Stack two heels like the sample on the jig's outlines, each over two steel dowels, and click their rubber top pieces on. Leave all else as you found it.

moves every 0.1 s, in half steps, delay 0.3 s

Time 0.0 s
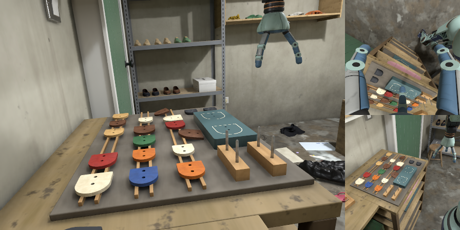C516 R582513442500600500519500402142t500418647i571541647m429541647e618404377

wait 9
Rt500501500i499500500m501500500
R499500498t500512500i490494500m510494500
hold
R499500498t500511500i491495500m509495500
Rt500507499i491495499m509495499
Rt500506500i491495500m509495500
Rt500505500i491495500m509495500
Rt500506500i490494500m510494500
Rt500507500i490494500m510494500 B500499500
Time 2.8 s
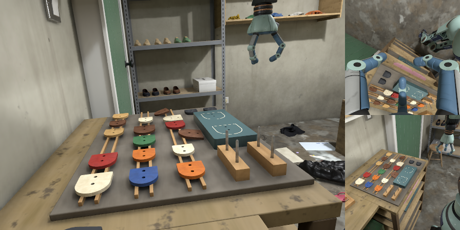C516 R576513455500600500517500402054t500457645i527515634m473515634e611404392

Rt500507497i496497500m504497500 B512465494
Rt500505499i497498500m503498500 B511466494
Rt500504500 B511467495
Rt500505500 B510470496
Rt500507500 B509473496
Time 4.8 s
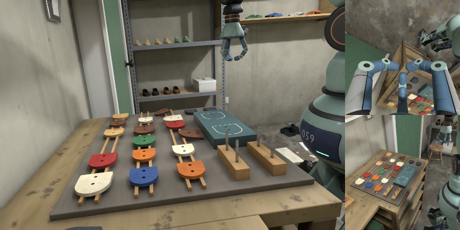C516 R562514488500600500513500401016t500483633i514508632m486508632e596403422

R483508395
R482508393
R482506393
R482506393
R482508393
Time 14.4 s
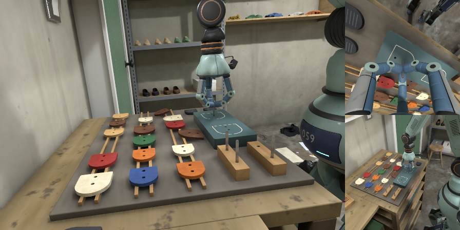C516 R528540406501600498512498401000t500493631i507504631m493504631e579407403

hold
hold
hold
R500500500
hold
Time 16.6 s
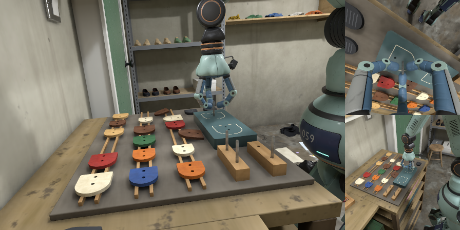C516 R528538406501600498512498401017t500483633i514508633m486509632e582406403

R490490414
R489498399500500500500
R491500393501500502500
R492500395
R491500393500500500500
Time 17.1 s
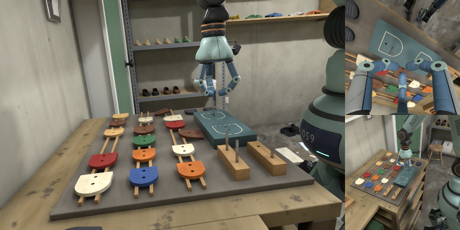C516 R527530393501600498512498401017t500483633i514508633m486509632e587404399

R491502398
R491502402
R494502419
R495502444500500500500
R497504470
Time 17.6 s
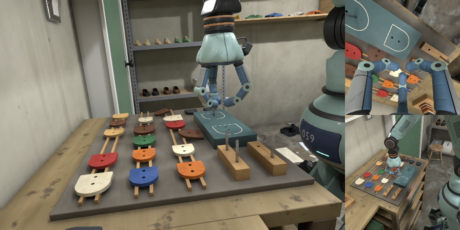C516 R525530362500600500512500401017t500484633i514508633m486509632e581407388

R498502487
hold
hold
hold
R503510501
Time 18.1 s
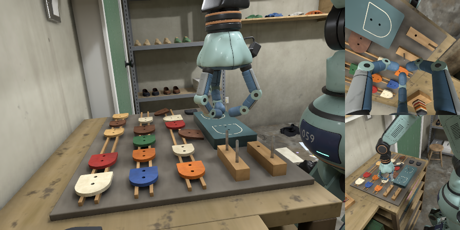C516 R524530351500600500512500401017t500484633i514508633m486509632e579409384

R504520500
R506532499
R505540497
R504544498
R502542499
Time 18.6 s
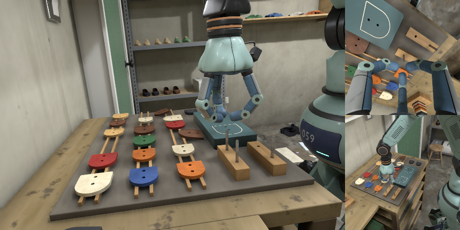C516 R525534351500600500512500401017t500484633i514508633m486509632e578410383

R503532501
R500518500
R500508500
hold
hold
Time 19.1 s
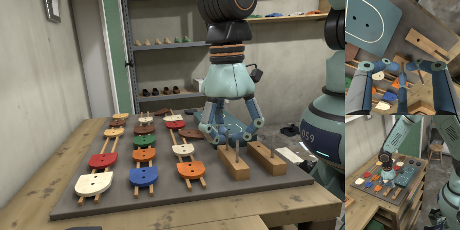C516 R526544351500600500512500401017t500484633i514508633m486509632e573414381

R500500500
Rt500506500i496498500m504498500
hold
Ri496498500m504497500
Rt500505500i495497500m504497500
Rt500505500m504497500
Rt500505500i495497500m504498500
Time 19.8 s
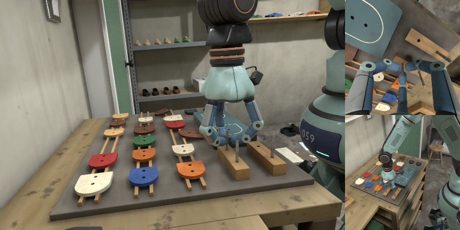C516 R526544351500600500512500401010t500488633i512507633m488507632e572414380

Rt500500499i499500500m501500500
Rt500504496i494496494m506497495
Rt500508493i488493489m512493490
Rt500512491i485491486m515491486
Rt500511492m514492488
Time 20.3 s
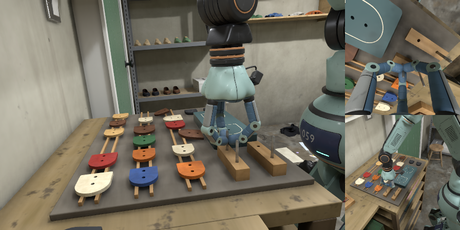C516 R526544351500600500512500401002t500493633i508505634m491505633e573414381

R500498500
R500488500
R500476500
R500462500
R501446502
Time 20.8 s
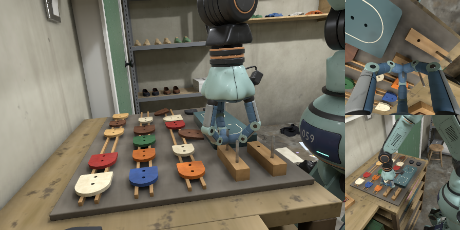C516 R526543351500600500512500401000t500493632i508504632m493504631e573413381

R502430508
R501422520
R501442544
R504470572
R502490592
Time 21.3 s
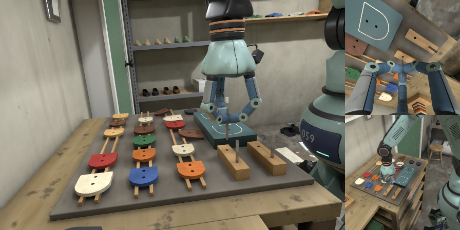C516 R526529352500600500512500401000t500493632i508504632m493504631e583407387

R503496603
R505500607
R506500608
R505500611
R504500609
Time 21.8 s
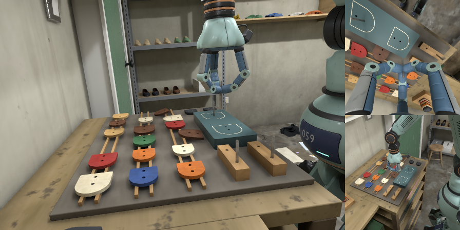C516 R526523372500600499512499401000t500493632i508504632m493504631e589403394

R504502605
R502508601
R502526577
R501542548
R501542524
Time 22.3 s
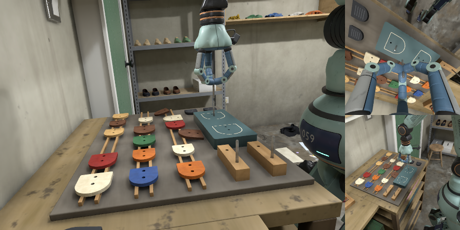C516 R527523404500600499512499401000t500493632i508504632m493504631e592402402

R499534507
R500518500
R500506500
hold
hold
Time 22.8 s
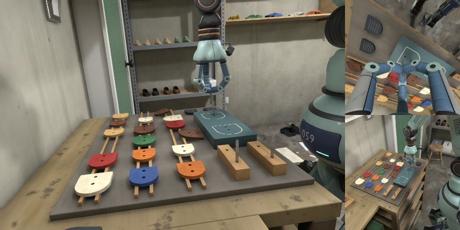C516 R527532413500600500512500401000t500493632i508504632m493504631e585404404

R499502498
R501506497498500501500
R501508497
R501508497497500499500
R500510496
R500510496
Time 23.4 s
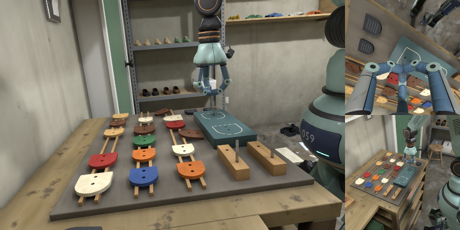C516 R527533413500600499512499401000t500493632i508504632m493504631e584405404

R500510496498500501500
R501510497
R501510497497500499500
R501510497
R499510498
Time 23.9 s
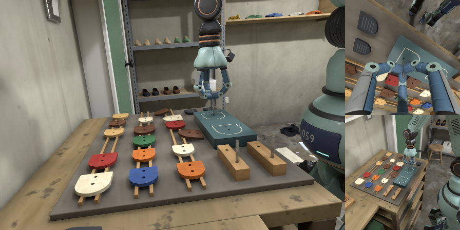C516 R527536412500600498512498401000t500493632i508504632m493504631e582406404

R500510500
R500510500
R500510500
R500512500
R500512500
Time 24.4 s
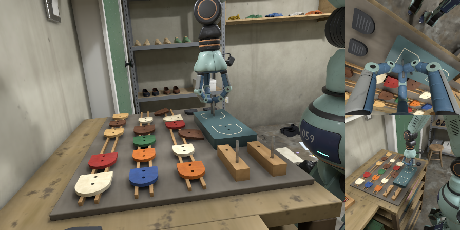C516 R528539412500600497512497401000t500493632i508504632m493504631e580407405

R500514500
R500516500
R500516500
R500514500
R500512500
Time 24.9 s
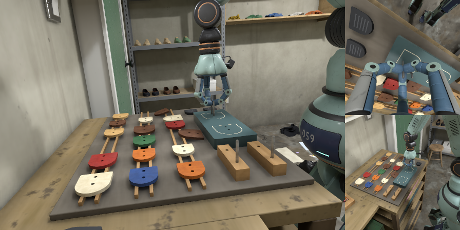C516 R528541412500600497512497401000t500493632i508504632m493504631e578408405

hold
hold
R500500500
hold
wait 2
Rt500508494i486493489m511493491
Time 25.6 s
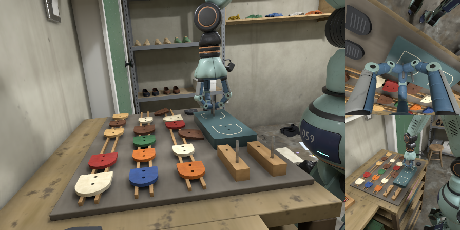C516 R528542411500600497512497401000t500493632i508504632m493504631e577408405

Rt500503498i494497496m505497497
Rt500499500i501500500m499500500
Rt500497500i502501500m498501500
Rt500495500i504502500m496503500
Rt500491500i506504500m493504500
Ri506504501
Rt500495501i503503501m497502501
Rt500499501i501501500
R500494500
R500484500
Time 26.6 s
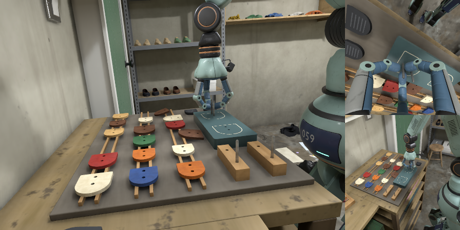C516 R528543411500600497512497401016t500484632i514508633m486508632e577408405

R502464499
R502446499
R506448484
R509462463
R512480437502500499500
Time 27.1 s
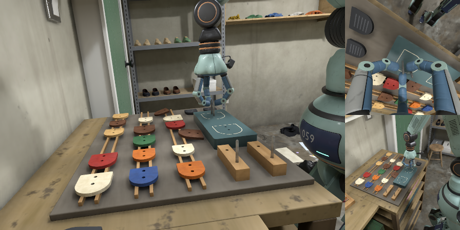C516 R528537411500600497512497401017t500484633i514508632m486508632e583405404

R515494415
R517498403
R517500403500498500500
R517500403
R518500400500500500500
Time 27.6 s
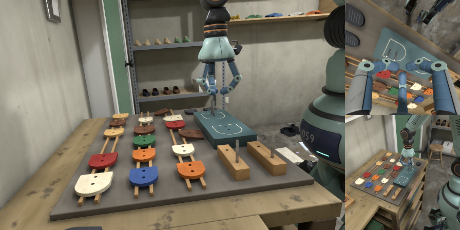C516 R530530398500600498512498401017t500484633i514508632m486508632e589403400

R518502400
R518502400
R517500403
R517500403500500500500
R517502407
